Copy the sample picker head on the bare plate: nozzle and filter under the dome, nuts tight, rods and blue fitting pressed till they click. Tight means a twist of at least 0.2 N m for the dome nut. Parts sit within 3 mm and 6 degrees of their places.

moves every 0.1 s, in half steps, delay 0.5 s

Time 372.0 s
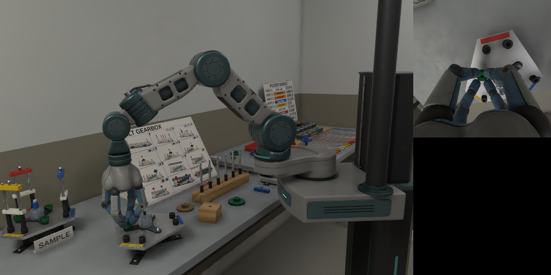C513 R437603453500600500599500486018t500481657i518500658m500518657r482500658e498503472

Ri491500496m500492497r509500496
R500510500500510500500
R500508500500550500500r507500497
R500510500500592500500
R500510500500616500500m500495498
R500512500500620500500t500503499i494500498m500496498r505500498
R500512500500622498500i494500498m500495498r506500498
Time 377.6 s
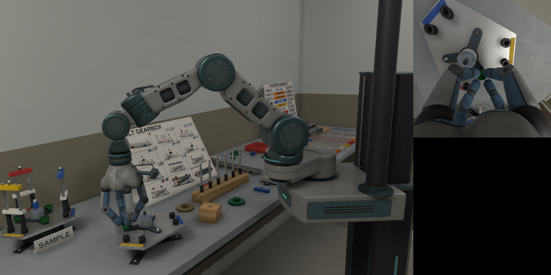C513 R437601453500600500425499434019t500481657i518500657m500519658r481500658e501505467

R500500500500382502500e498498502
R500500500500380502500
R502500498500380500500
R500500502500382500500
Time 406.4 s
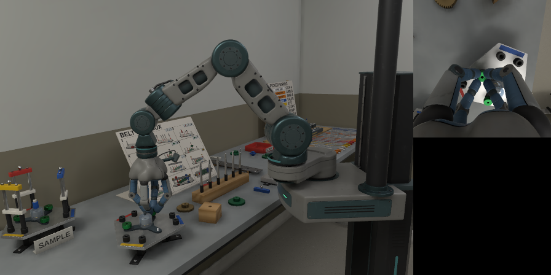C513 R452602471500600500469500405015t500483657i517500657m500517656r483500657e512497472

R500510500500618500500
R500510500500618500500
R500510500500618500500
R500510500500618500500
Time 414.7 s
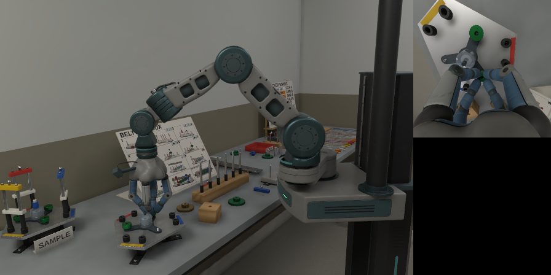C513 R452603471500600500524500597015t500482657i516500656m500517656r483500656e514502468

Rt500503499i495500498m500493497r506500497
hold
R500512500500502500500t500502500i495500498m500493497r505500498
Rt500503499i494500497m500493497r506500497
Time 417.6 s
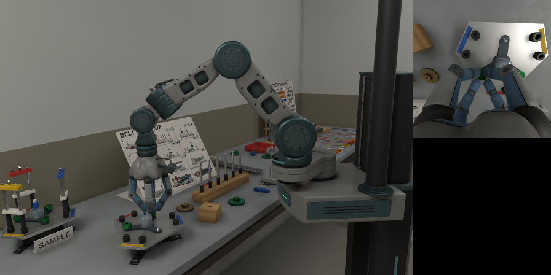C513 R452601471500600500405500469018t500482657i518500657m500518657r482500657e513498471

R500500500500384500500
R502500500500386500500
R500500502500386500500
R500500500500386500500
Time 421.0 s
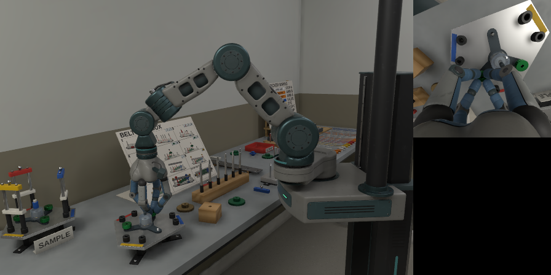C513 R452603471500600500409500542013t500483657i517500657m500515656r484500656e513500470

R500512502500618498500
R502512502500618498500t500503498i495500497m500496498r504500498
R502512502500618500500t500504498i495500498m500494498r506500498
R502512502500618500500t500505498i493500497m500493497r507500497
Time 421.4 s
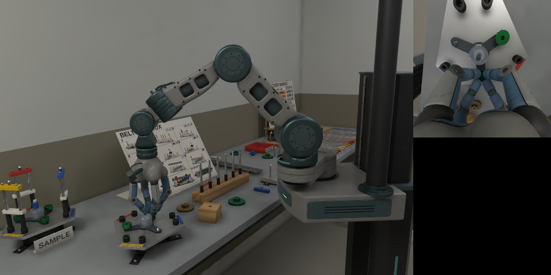C513 R452603471500600500471500596012t500484656i515500656m500515655r485500655e514501469

R502512500500618500500i492500496m500492496r508500496
R502512500500610498500t500504498i491500495m500491495r509500495
R502512500500572498500t500505498i490500495m500490495r510500495
Rt500505497i489500494m500489494r511500494
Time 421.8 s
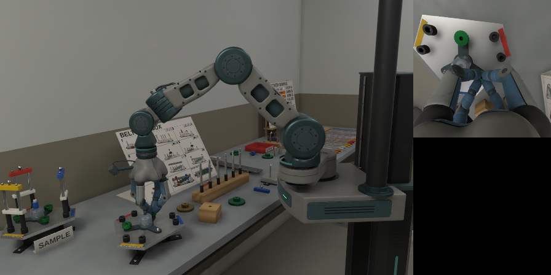C513 R452603471500600500553500585008t500486655i513500655m500513655r486500655e514502468

R502512498t500506496i488500493m500488493r513500493
Rt500507497i487500493m500486493r514500493
Rt500507496i486500492m500486492
R502504498t500504498i491500495m500490495r510500495
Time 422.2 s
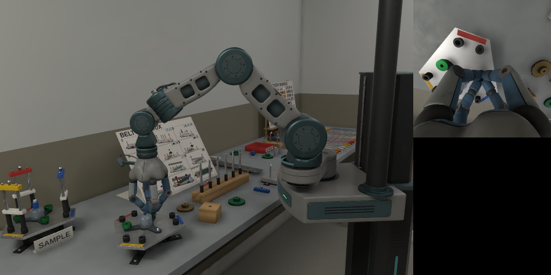C513 R452603471500600500595500530008t500487655i513500655m500513655r486500655e515502468

R502496498500494500500t500499501i499500500m500499500r502500500
R502492498500454500500t500495502i505500502m500504502r496500502
R502492500500412500500t500494503i506500503m500506503r495500503e504500497
R500496500500390500500i506500502
R500500500500386500500t500498501i503500501m500503501r497500501
R498500502500386500500
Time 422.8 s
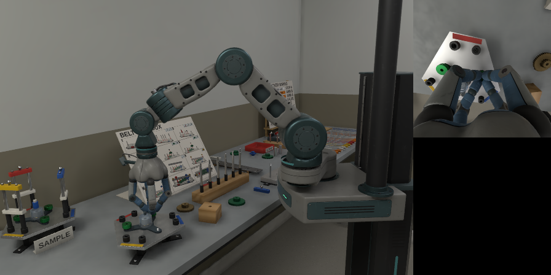C513 R452603471500600500596500528008t500487655i513500655m500513655r486500655e515502468

R498500502500386500500
R500500502500384500500
R500500500500384500500
R500500502500386500500
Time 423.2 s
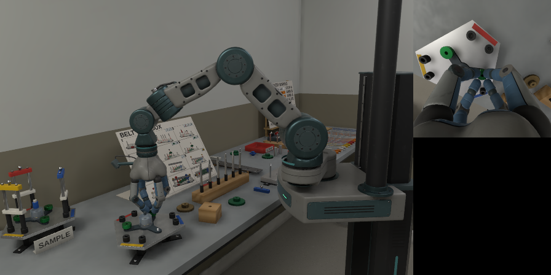C513 R452601470500600500560500580018t500481658i518500657m500518658r482500658e515501468

R500500500500386500500e498500500
R500500500500384498500
R500500500500384498500
R500502502500386500500
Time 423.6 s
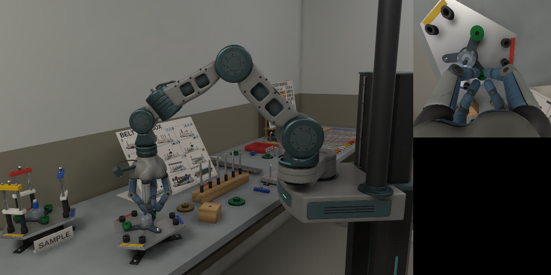C513 R452601471500600500480500598019t500481658i519500657m500519657r481500657e514500469

R500500500500386500500
R502498498500384500500
R500500500500384500500
R498502502500386500500e496500503
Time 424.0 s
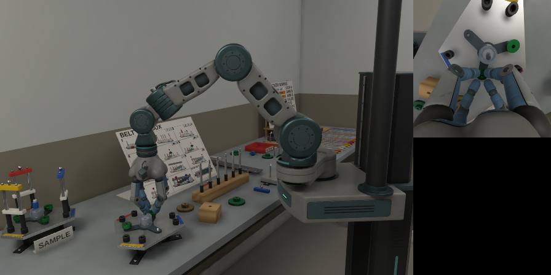C513 R452601471500600500414500550019t500481657i519500657m500519657r481500657e514499469

R500500500500386498500
R502500498500384498500
R500500500500384500500
R500500502500386500500
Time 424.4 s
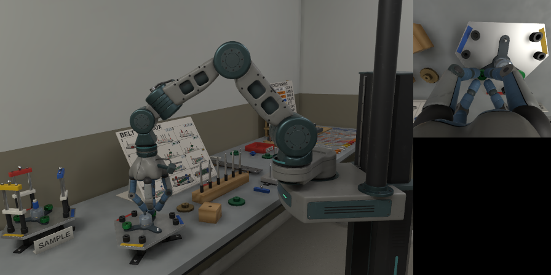C513 R452601471500600500405500468019t500481657i519500657m500519657r481500657e513498471

R500500500500386500500
R500500500500384500500e499498504
R500500500500384500500
R500500500500386500500
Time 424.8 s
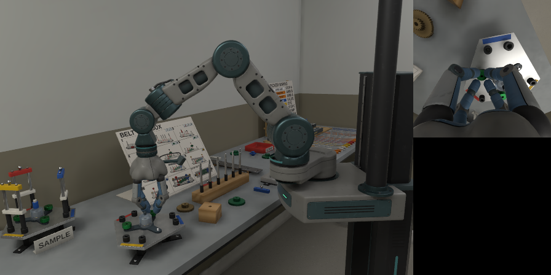C513 R452601471500600500461500408019t500481657i519500657m500519657r481500657e512497472

R500502500500394500500
R500510502500432500500
R500518500500474500500
R500514500
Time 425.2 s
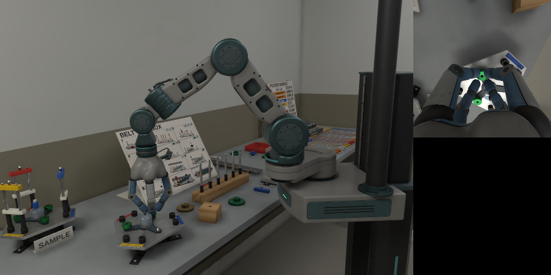C513 R452601471500600500543500410019t500481657i519500657m500519657r481500657e512496473

Rt500501500
Ri499500500
Rm500499500r501500500
Rt500506498i492500497m500492497r507500497
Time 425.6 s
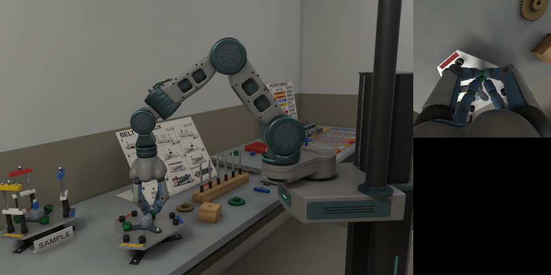C513 R452603471500600500587500451019t500481658i519500657m500519657r481500657e510496474

Rt500506497r508500496
R500508500500508498500
R500510500500548498500r507500497
R500510500500592500500
R500510500500614500500e504510487
R500510500500618500500
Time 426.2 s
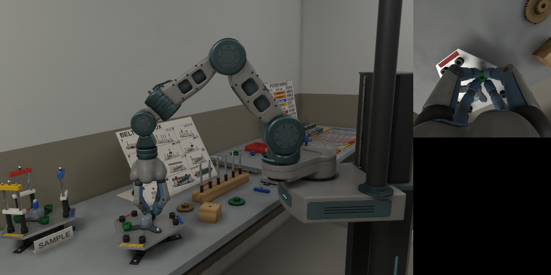C513 R452603471500600500588500452018t500482657i518500657m500519657r481500657e510496474

R500508500500618500500
R500510500500618500500
R500510500500618498500
R500510500500618498500
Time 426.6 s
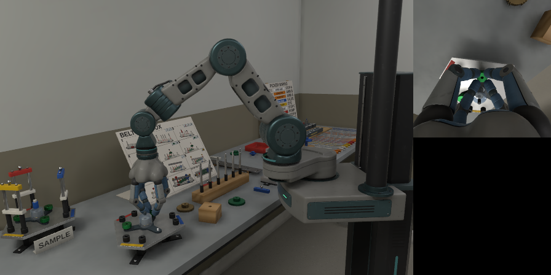C513 R452603471500600500551500414018t500482657i518500657m500519657r482500657e511497473

R500510500500618498500
R500510500502618500500
R500510500502618500500
R500510502500618500500e503512491
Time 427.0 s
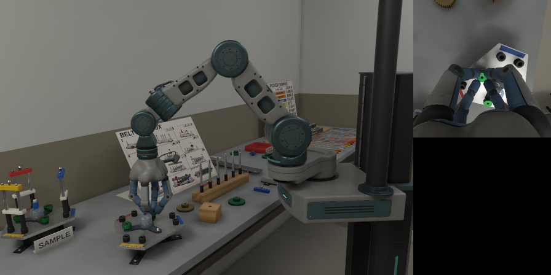C513 R452603471500600500469500405017t500482657i518500657m500518657r482500657e512498472

R500510502498618500500e503514493
R500510502500618500500
R500510502500618498500
R500510502500618498500
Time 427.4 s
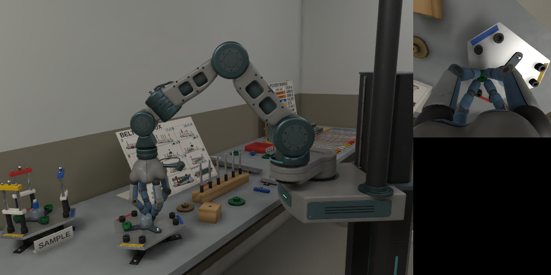C513 R452603471500600501408500460017t500482657i518500657m500518657r482500657e512498471

R500510502500618500500
R500510502500618500500
R500510502500618500500
R500510502500618498500t500504499i493500497m500492497
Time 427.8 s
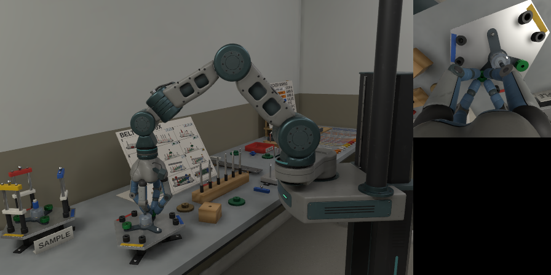C513 R452603471500600500409500542017t500482657i518500657m500518657r482500657e513500470

R500510502500618498500
R500510500500618500500e503512493
R500510500502618500500e505512491
R502510500502618500500e499510494
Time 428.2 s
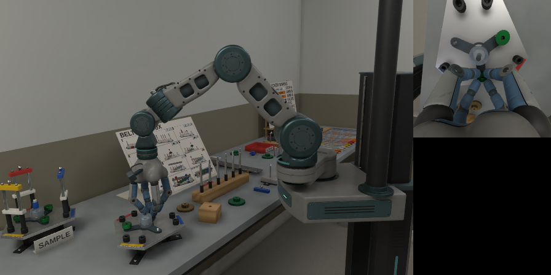C513 R452603471500600500471500596017t500482657i518500657m500518657r482500657e514501469

R500512500500618500500e498506498
R500510500500612500500e499512496
R500510500500572500500e499512496
R500510500500528500500e496504501
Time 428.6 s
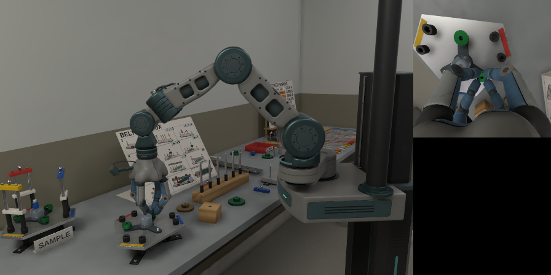C513 R452603471500600500553500585017t500482657i518500657m500518657r482500657e514502468

Re496502501
hold
hold
R500502500t500503499i495500498m500494497r504500499
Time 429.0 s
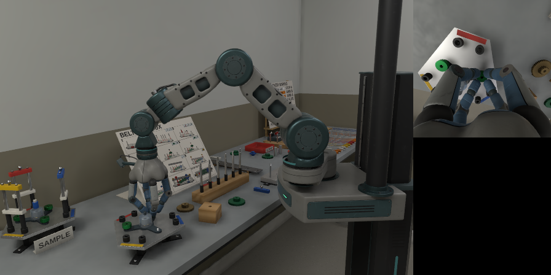C513 R452603471500600500596500530017t500482657i518500657m500518657r482500657e515503468

R500494500500494498500t500501499i498500499m500498499r501500499
R500492500500456498500t500501500i501500500m500499500r499500500
R500494500500412500500t500499501i502500501m500502501r499500501
R500498502500390500500t500498501i502500501
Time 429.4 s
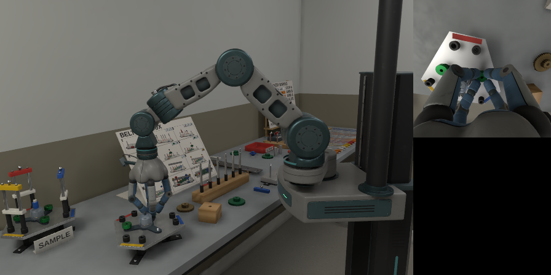C513 R452603471500600500596500528017t500482657i518500657m500518657r482500657e515503468

R500500502500386500500r500500501
R500500500500384500500m500501500r499500500
R500498500500384500500r499500500
R502500500500384500500i501500500e500500500
